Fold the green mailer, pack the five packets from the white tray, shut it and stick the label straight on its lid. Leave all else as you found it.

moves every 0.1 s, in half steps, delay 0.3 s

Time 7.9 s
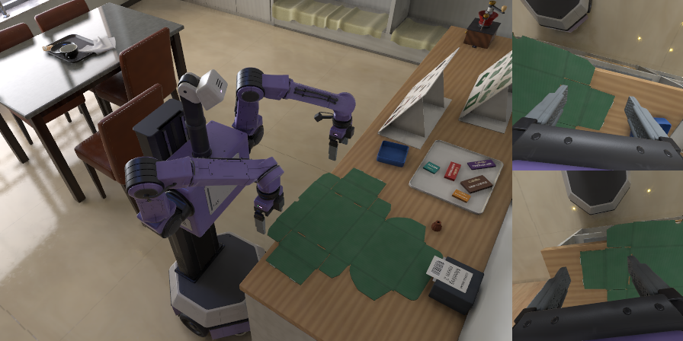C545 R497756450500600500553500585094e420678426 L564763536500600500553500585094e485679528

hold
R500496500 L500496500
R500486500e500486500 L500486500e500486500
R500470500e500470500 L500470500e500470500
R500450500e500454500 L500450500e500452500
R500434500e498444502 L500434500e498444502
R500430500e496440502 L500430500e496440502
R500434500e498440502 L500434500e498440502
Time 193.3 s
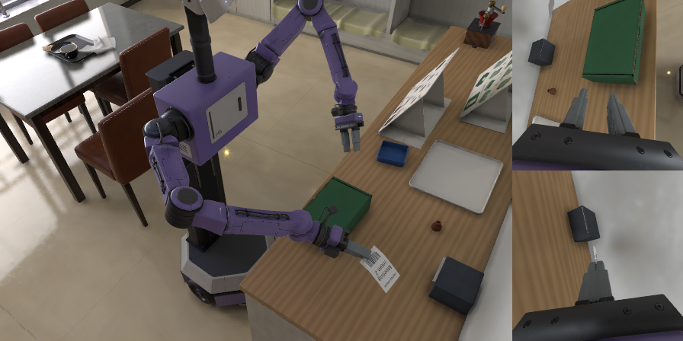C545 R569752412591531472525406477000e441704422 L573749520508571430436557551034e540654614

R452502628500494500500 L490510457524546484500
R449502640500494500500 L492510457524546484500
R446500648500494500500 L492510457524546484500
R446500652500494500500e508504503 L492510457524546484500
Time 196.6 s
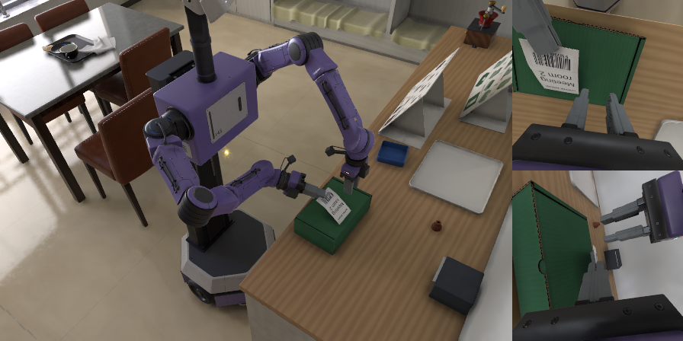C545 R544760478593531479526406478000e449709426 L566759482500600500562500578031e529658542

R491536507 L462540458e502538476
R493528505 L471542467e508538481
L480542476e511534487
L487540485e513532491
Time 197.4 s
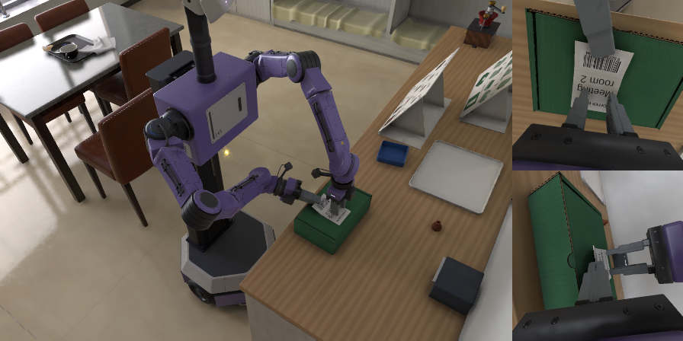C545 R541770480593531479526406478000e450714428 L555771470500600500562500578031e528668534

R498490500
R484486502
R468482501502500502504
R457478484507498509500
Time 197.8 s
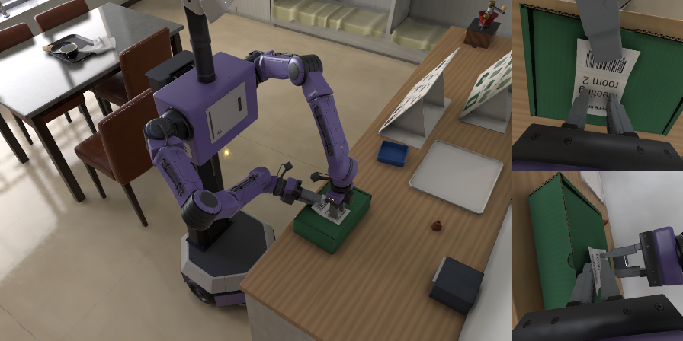C545 R541770480593531479526406478014e450714428 L554774469500600500562500578031e529671533

R456474458516496520507 L500506502
R459470428527494531500 L496494504
R465466406537494538508 L487482511
R466462394542492544500 L465480529
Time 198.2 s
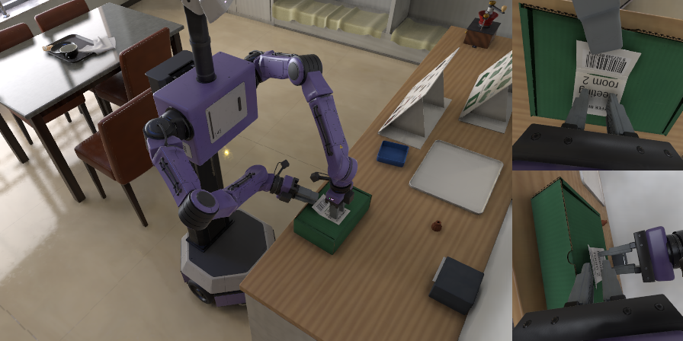C545 R537767480593532479527406477018e448712427 L554774469501600499562500578031e529671533

R466458394544492544507e366410473 L446482543
R467456404542492540500e392410490 L450496541
R472458413541492536500e421400503 L465510529
R479462424535494529500e451402511 L487520513
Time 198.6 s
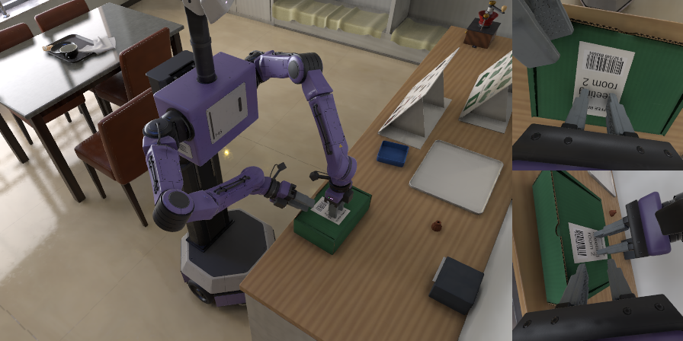C545 R531763468586550488544417465033e432702419 L553772470500600500562500578031e528668534

R491472445526496521500 L498524504
R497480468 L502520502
L500512500
hold
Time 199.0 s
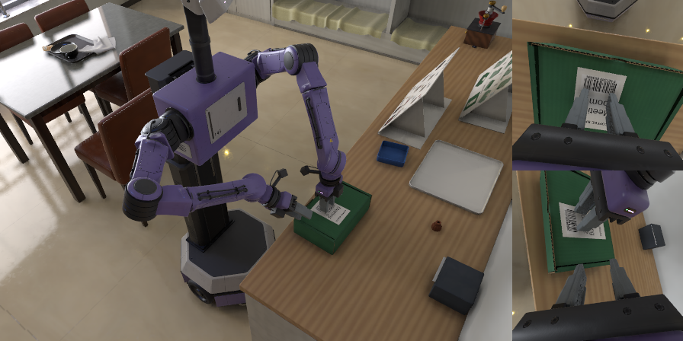C545 R526758454573568503561436453040e417687418 L547772475500600500562500578031e526663536

hold
hold
hold
hold
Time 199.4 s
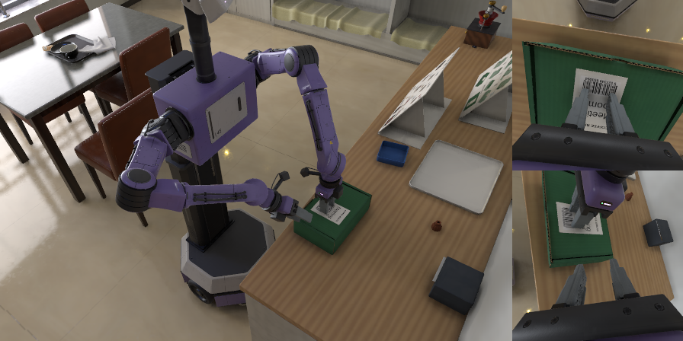C545 R525755450570571509564443449040e415682419 L547774475501600499562500578031e526664535

hold
hold
R502502498
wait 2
L500488502
L502466504502500502504
L510438519
L521418536500500500511
L536420564
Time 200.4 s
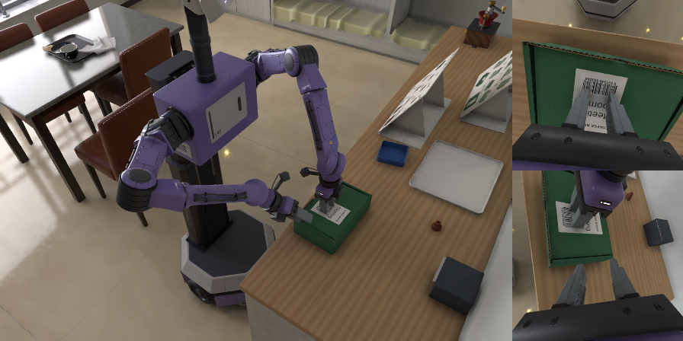C545 R526756450570571509564443449040e416682419 L547774476500600500562500578031e526664535

L548430585500500500508
L559440602
L564446608502500502509
L564448612
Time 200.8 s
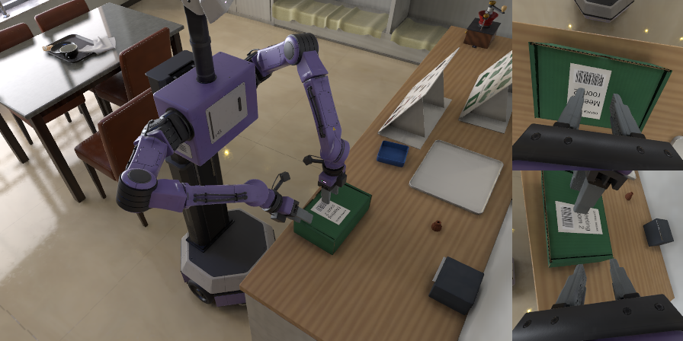C545 R526756450570571509564443449040e416682419 L550763481501600500562500578051e526656541

L560450608
L545464581
L528478549
hold
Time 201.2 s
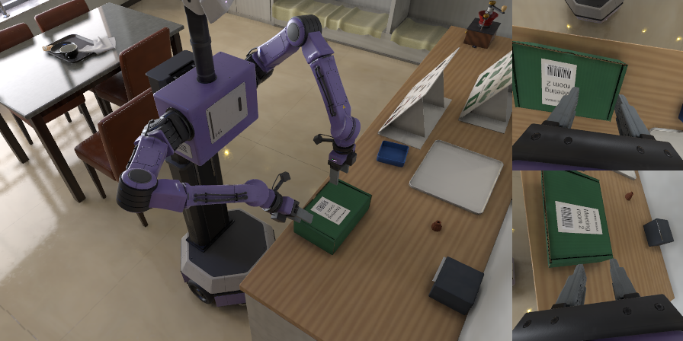C545 R526756450570571509564443449040e416682419 L559754497500600500562500578060e529648554

hold
hold
hold
hold
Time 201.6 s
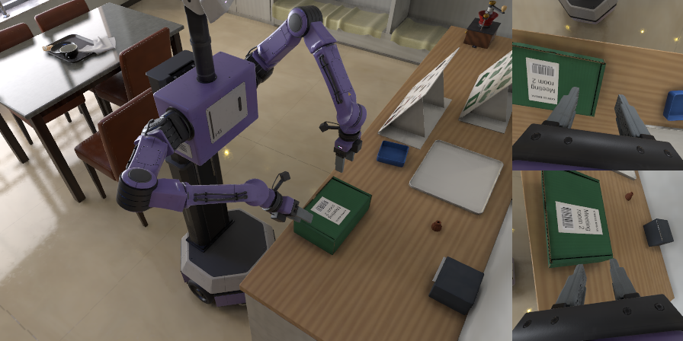C545 R526756450570571509564443449040e416682419 L564751505500600500562500578060e530644562

hold
hold
hold
hold
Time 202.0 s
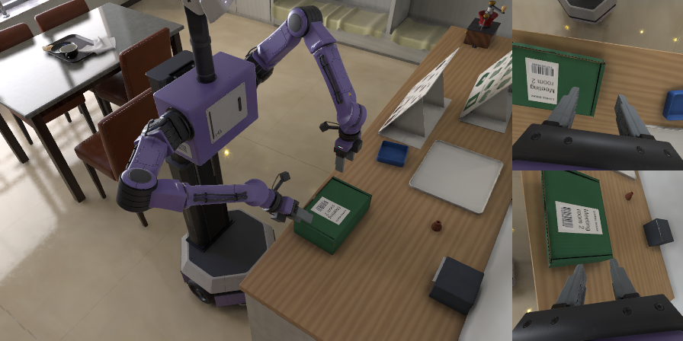C545 R526756450570571508564443449040e416682419 L564751505500600500562500578060e530644562

hold
hold
hold
hold
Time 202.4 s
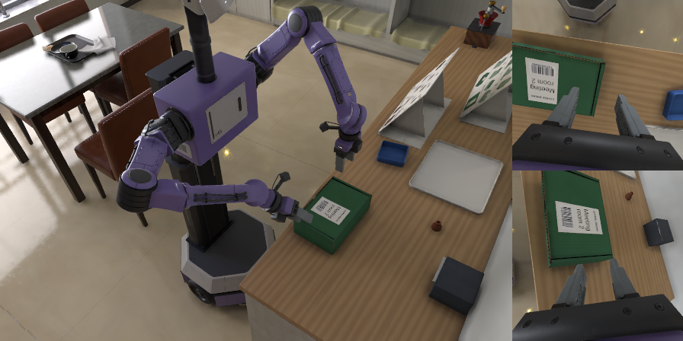C545 R526756450570571509564443449040e416682419 L564751505500600500562500578060e530644562

hold
hold
hold
hold
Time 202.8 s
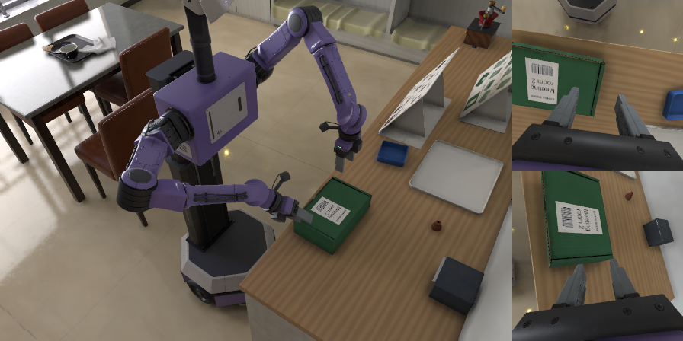C545 R526756450570571509564443449040e416682419 L564751505500600500562500578060e530644562

done
